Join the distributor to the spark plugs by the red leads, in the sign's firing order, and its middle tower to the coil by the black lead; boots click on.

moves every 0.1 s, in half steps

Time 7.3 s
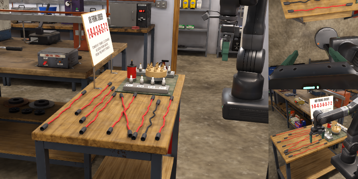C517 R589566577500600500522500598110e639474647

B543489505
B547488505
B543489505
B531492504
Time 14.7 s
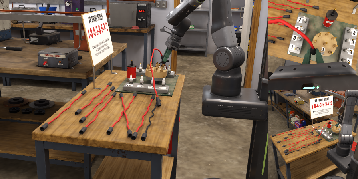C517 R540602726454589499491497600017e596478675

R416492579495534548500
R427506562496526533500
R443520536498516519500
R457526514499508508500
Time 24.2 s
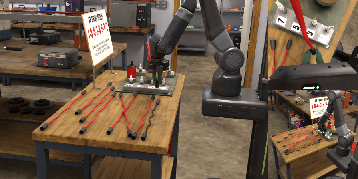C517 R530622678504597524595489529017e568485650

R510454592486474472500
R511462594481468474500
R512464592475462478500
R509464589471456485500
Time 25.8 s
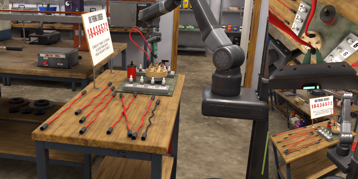C517 R530601753504591458450538578017e569499705

R482516582472454553500
R485518581478458560500
R486522577482464562500
R491524566488470558500
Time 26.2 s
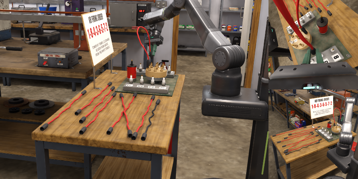C517 R527605769484580443419523555017e569516726

R494526550494476550500
R495528522496486533500
R493530501499492517500
R495520496501496507500
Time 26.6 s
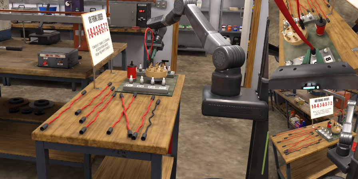C517 R525613776471572437409501542017e571526734

hold
R503498497500502500500
hold
R502500496
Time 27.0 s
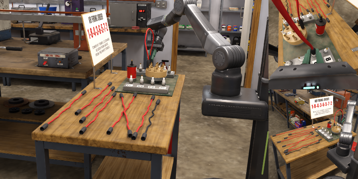C517 R525613776471572437410501543017e571526735

R502512496
R503524497499498502500
R503528497
R503528497
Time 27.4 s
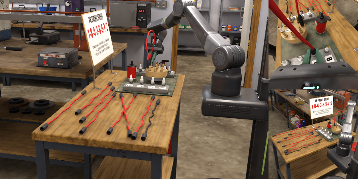C517 R525617776471571436409500542017e570529736

R502528496
R501530498
R501524498
hold
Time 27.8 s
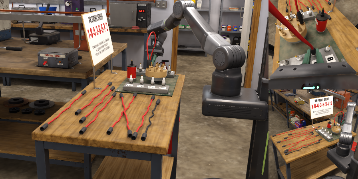C517 R525621776470571436409500542017e570531737

hold
R501504498
R501496498
R501494498
hold
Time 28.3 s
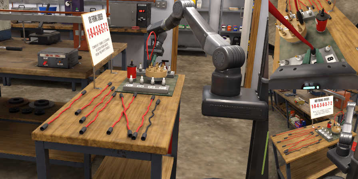C517 R525621776471571436409500542017e570530737

hold
R501494498502502501512
hold
hold
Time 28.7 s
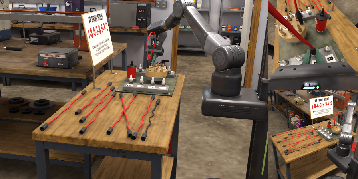C517 R525621776470572437410500543017e570530737

R503494499500500500500
hold
hold
hold
hold
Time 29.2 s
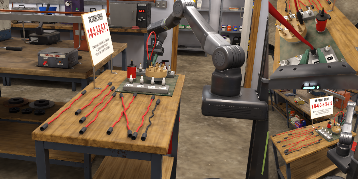C517 R525620776470572437409500543029e570530737

hold
R502498496
R502498494
hold
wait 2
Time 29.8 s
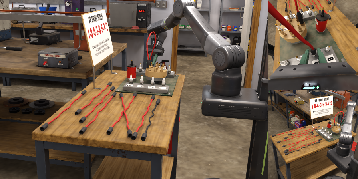C517 R526620775470572437410500543029e570529736

R511478514501502498500
R523460527502508496500
R535460524503520488500
R542468509506532481500
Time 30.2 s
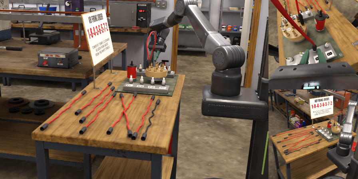C517 R529615779469573439412502547029e573526736

R551476483508546471500
R558480456510554463500
R552478425510550461500
R542476398512542462500
